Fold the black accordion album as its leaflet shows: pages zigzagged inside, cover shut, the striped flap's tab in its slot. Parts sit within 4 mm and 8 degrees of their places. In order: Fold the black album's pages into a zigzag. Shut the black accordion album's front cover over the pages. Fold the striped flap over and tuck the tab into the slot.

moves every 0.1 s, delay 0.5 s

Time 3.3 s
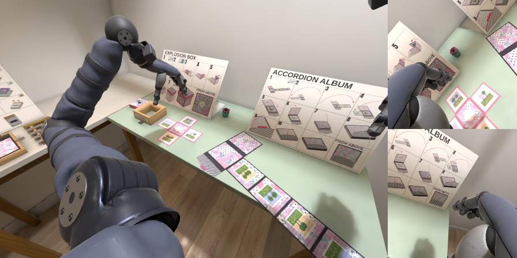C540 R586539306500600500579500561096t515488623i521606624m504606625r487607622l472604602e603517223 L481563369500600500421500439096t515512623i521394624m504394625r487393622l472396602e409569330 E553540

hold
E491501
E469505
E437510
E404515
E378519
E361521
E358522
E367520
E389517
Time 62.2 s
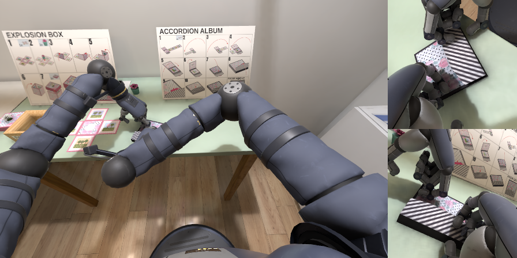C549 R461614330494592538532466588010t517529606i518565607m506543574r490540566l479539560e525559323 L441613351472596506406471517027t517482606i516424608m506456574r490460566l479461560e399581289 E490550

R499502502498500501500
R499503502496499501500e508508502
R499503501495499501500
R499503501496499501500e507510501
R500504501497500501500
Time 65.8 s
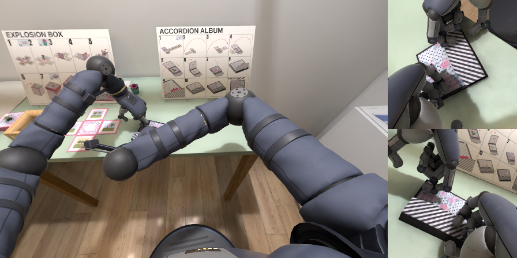C550 R461614329491595530531474591011t517529606i517567609m506543574r490540566l479539560e530564323 L441611350470595506407469517028t517482606i516423608m506456574r490460566l479461560e400580290 E490550

R499502500
Li499497502
R499502499
Li499496503
R499502500i500499499
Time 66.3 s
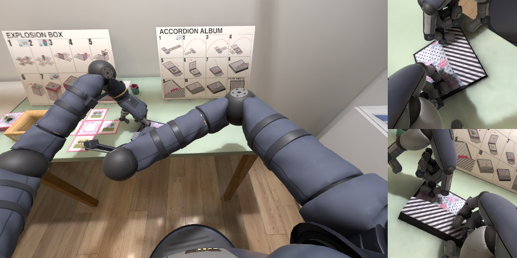C550 R461614329491595530531474591011t517529606i517566608m506543574r490540566l479539560e529564324 L441613351471595506406470517027t517482606i516425606m506456574r490460566l479461560e399582289 E490550

hold
Li499495503
hold
Li499495504
Ri499500501 Li499494504
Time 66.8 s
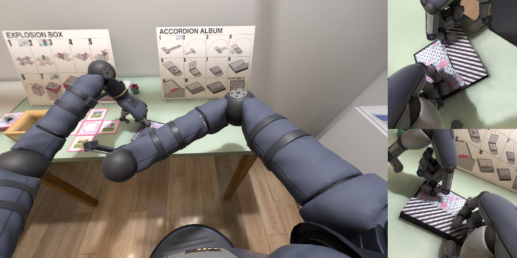C550 R461614328491595530531474591010t517529606i517565608m506543574r490540566l479539560e529564323 L441613351471596506406471517027t517482606i517426606m506456574r490460566l479461560e400582289 E490550

R500501502
R500501503
R500501503 Li499493503
R500501503i500501500
Li499493504
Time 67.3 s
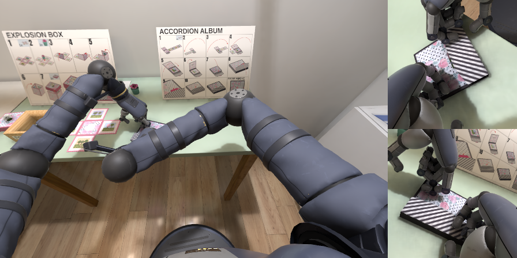C550 R461615328491595530531474591010t517529606i518564607m506543574r490540566l479539560e529564323 L441613351471596506406471517027t517482606i516425607m506456574r490460566l479461560e399582289 E490550

Li499492504
hold
hold
hold
Li498491503
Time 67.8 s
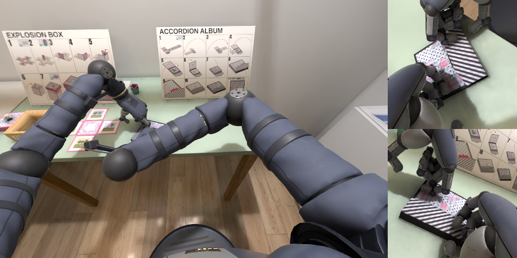C550 R461615329491595530531474591010t517529606i517565608m506543574r490540566l479539560e529564324 L441613351471596506406471517027t517482606i516425607m506456574r490460566l479461560e400582289 E490550

hold
R500501502 L498505500
L499503500
L499501500
L500500500
L501499500
L501498500
L501497500i500497501
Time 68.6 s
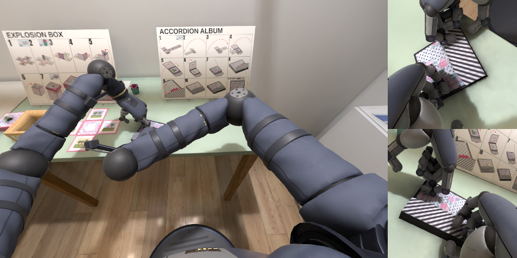C550 R461615329491595530531474591010t517529606i518565608m506543574r490540566l479539560e530564324 L441613351471596506406471517027t517482606i516424608m506456574r490460566l479461560e400581289 E490550

L501496501i500499500
Ri499500501 L500496500i500502499
L500498500i501505498
Li501506498
hold
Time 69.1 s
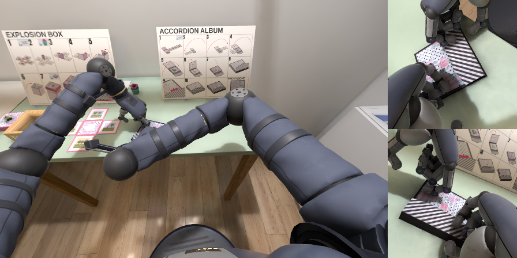C550 R461615329491595530531474592010t517529606i518565608m506543574r490540566l479539560e530564323 L441612350470595506406470517030t517482606i515418610m506456574r490460566l479461560e400581289 E490550

hold
hold
hold
L500500499
hold
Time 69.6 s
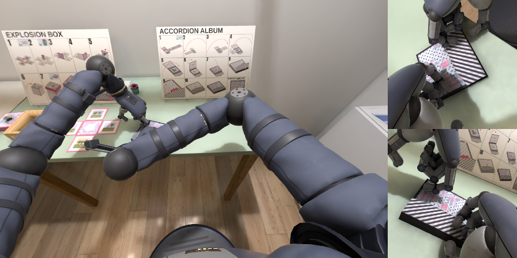C550 R461615329491595530531474591010t517529606i517565608m506543574r490540566l479539560e530564323 L441610350470595506407469517029t517482606i516422608m506456574r490460566l479461560e400580290 E490550

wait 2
R500495499 L500494500e497493501
R501487497i499500500 L498487500e494486502
R505476492i500500499e498472503 L493477500e492480502
R510468487e499454503 L487471500e489474501
R516464482e501448501 L479468500e487472499
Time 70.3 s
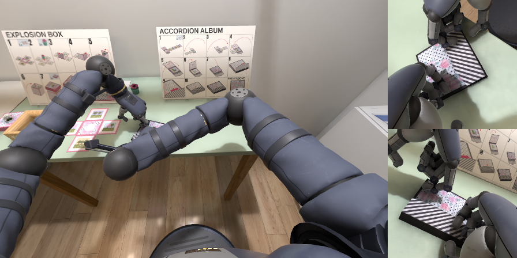C550 R461615329491595530531474591010t517529606i517565608m506543574r490540566l479539560e530564323 L441610350470595506407469517028t517482606i516423608m506456574r490460566l479461560e400580289 E490550

R521465479e505448498 L474468500e486472496
R523467479e506451496 L472470500e486473495
R522470481e507458494 L473473500e488475494
R516477485e506470495 L480480500e491479495
R510486490e504481496 L487488500e495486497
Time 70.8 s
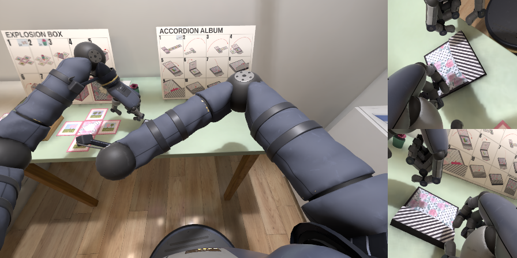C550 R464603325491595530531474592010t517529606i517565608m506543574r490540566l479539560e529553324 L437600350469595506407469517028t517482606i516423608m506456574r490460566l479461560e396572290 E490550

R505493496 L494495500
L498499500
hold
hold
hold
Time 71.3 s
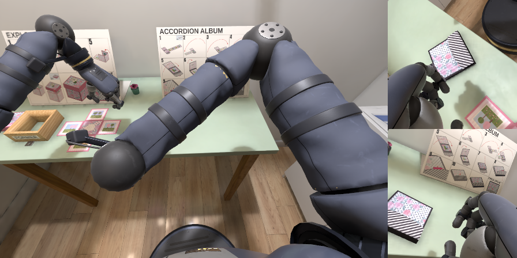C550 R474589315491595530531474592010t517529606i517565608m506543574r490540566l479539560e533530322 L424586350470595506406469517028t517482606i516424608m506456574r490460566l479461560e389558288 E490550

hold
R501500499
R501499499
hold
hold
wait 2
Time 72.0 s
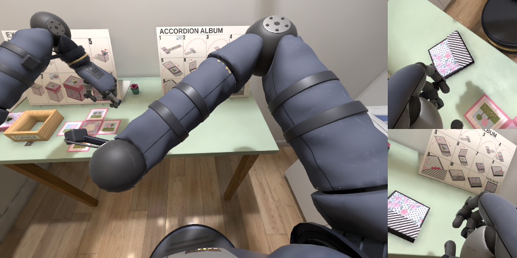C550 R475587314491595530531474592010t517529606i517565608m506543574r490540566l479539560e533528322 L423585350470595506406469517028t517482606i516424608m506456574r490460566l479461560e389557287 E490550

hold
hold
hold
hold
hold
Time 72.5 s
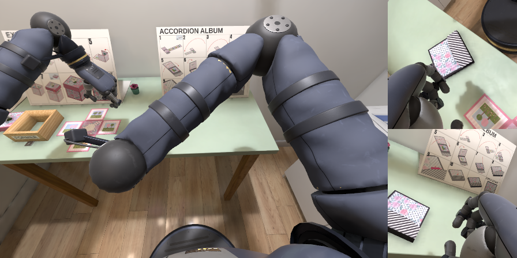C550 R475587314491595530531474592010t517529606i517565608m506543574r490540566l479539560e533528322 L423586350470595506406469517028t517482606i516424608m506456574r490460566l479461560e389557287 E490550

hold
hold
hold
hold
hold
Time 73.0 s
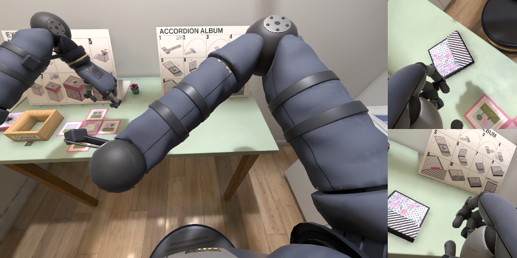C550 R475587314491595530531474592010t517529606i517565608m506543574r490540566l479539560e533528322 L423586350470595506406469517028t517482606i516424608m506456574r490460566l479461560e389557287 E490550

done
